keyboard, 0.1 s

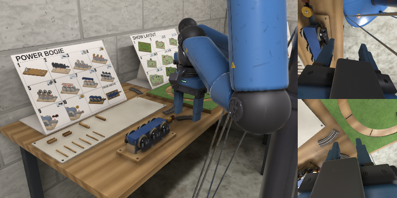R 156 342 1061, 0 100 0, 88 0 47, 40. L 119 334 713, 0 100 0, 68 0 -73, 60. Base. Camera 460, 0 37 93, 100 0 0

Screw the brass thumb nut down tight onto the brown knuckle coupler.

L> r2 s1
